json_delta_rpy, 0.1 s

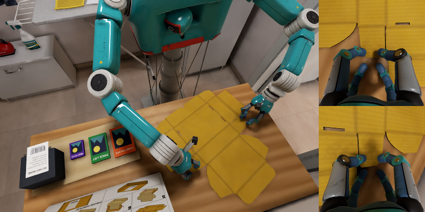R 627 -174 21, 24 42 -88, 92 -39 6, 34, tips 0 -23 123, 24 0 123, 0 23 123, -22 0 123. L 520 157 18, 18 -46 -87, -48 -81 33, 33, tips 0 24 123, 24 0 123, 0 -22 122, -21 0 122. Base. Camera 697 -315 708, -46 15 -87, 32 95 -1

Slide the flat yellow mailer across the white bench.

{"right": {"position": {"x": -12.9, "y": 1.5, "z": 0.0}, "rotation": {"roll": 0.4, "pitch": 2.5, "yaw": -1.1}}, "left": {"position": {"x": -4.1, "y": 2.7, "z": 0.0}, "rotation": {"roll": -0.4, "pitch": 0.1, "yaw": -1.1}, "grip": 0.27}}
